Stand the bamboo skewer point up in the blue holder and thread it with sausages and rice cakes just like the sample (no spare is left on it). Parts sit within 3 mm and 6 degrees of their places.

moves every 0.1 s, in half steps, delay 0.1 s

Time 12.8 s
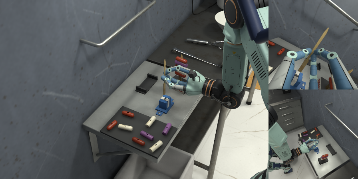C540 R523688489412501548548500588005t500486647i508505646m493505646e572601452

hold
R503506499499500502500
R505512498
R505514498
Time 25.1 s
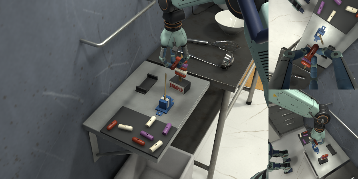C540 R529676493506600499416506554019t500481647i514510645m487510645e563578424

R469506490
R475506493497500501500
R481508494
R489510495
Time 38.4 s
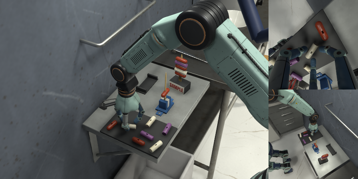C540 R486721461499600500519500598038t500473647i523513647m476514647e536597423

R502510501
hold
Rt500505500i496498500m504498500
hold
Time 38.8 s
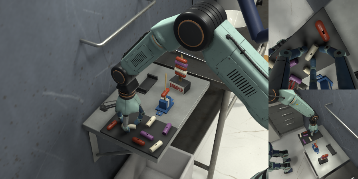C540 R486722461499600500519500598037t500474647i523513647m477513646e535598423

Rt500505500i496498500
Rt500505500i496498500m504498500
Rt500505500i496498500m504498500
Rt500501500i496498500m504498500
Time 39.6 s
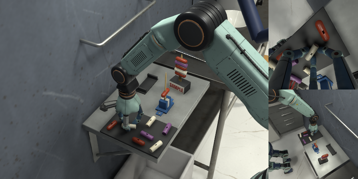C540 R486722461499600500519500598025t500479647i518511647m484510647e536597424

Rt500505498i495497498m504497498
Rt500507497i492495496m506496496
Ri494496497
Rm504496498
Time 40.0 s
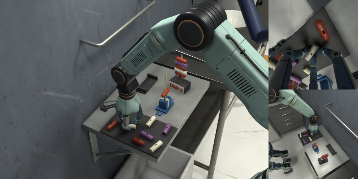C540 R486722461499600500519500598019t500480646i514509645m487509645e535598423

Ri497497499m503496499
hold
hold
R499484502
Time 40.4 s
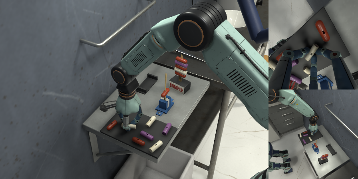C540 R486722461499600500519500598016t500480646i512509645m489508645e535598424

R505462504500496500500
R518442513500484500500
R531430523498472499500
R542422532499462497500
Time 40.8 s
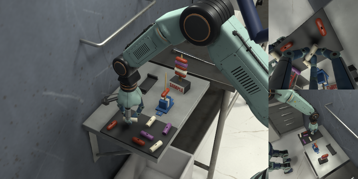C540 R489713463499600500511500599016t500480646i512509645m489508645e539593422

R547422537499458497500
R547420537498458499500
R549420538498456499500
R551422538499454497500
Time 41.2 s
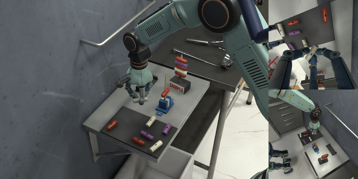C540 R500693472500600499475501597016t500480646i512509645m489508645e551582420

R550424540497454497500
R551428543497454497500
R556432545498452499500i499496499m502496498
R564448549498450499500
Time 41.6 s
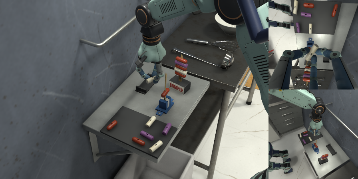C540 R512676481501600498443502582016t500480646i512508645m489508645e559577419

R568466553499448497500
R561492550499456497500t500506498i498498498
R548516539498466499500
R534520527500478500500
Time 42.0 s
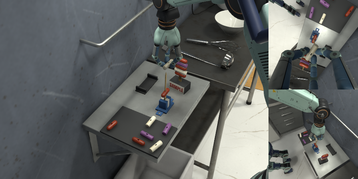C540 R526674491502600497419503558016t500480646i512508644m489508645e564578423

R521514516501488498500
R508506506501494498500
hold
hold
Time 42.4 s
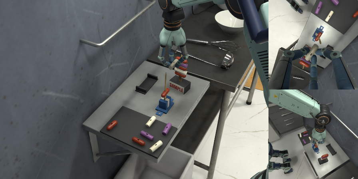C540 R528676494503600498416504553016t500480646i512508644m489508645e564578424

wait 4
Ri499497500m502497499
hold
hold
R493500497
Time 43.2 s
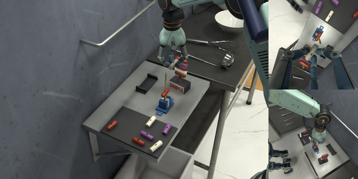C540 R528676494503600498416504554016t500481646i512509645m489508645e564578424

R483502490
R475504487501498498500
R474506486
R479508488
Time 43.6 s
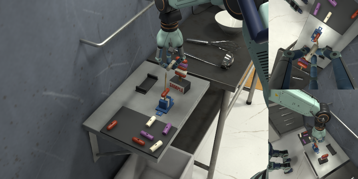C540 R524676491504600499415504553016t500481646i512509645m489508645e562579423

R484508491
R491508496
R495508498
R498510499
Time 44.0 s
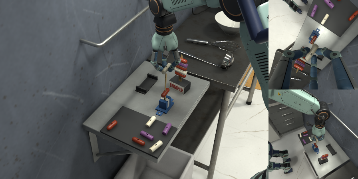C540 R521678490504600499415504553016t500481646i512509645m489508645e561579424

R500512500
R500512500
R500510500
R500506500503500499500
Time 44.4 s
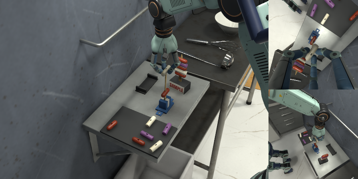C540 R521680490504600498415504553016t500481646i512509645m489508645e560580424

hold
R500498500500500500500
hold
hold
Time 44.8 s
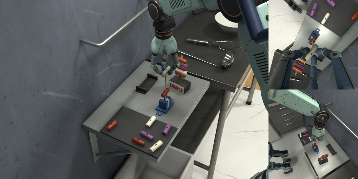C540 R521681490504600499415504553016t500481646i512509645m489508645e560580424

R500518500
R500538500
R498554499
R498562499
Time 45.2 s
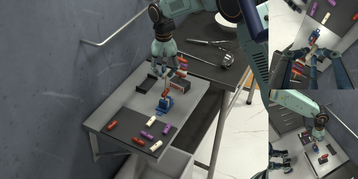C540 R521686490504600499415504553016t500481646i512509645m489508645e559582426

R500564500
R500560500
R500544500
R500530500t500504499i498498499
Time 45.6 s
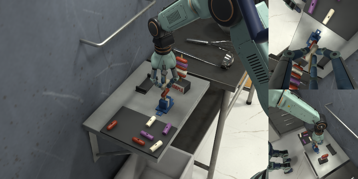C540 R521700490505600499415505553016t500481646i512509645m489508645e556587431

R500514500t500501500i499499500m501499500
Rt500499500i501501500m499501500
Rt500497499i503502500m497502500
Rt500495499i505503500m495502500
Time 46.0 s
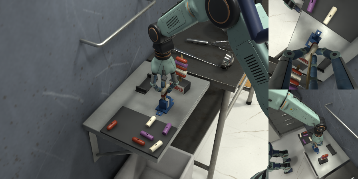C540 R521702490504600499415504553018t500479647i512509645m489509645e555588431

Rt500491500i510504501m488505501
Rt500495500m490504501
Ri507502501m492503501
Rt500501500
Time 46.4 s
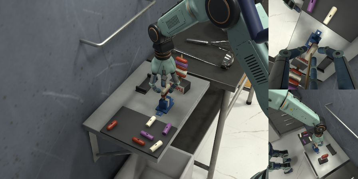C540 R521703490504600499415504553036t500472646i521513646m479513646e555588431

hold
hold
R500478500
R500454500
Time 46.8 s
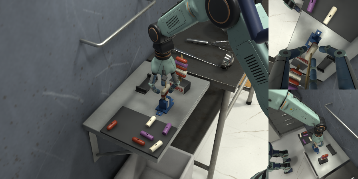C540 R521701490504600499415504553038t500472646i523513646m476514646e556587430

R500428500
R498412499i499500500m500499500
R489414491i500500501
R475432482501502503500
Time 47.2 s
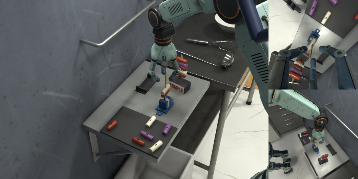C540 R520683489504600499415504553038t500472646i523513646m476513646e559580424

R452482471502504505500
R436530462502504505500
R428552456502504505500
R429556454503506508500
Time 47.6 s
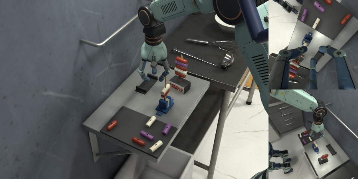C540 R509684483501600501417500555038t500472646i523514647m476513646e557580422

R430554455503506508500
R429554454503504508500
R429552454503504508500
R429554454503504508500
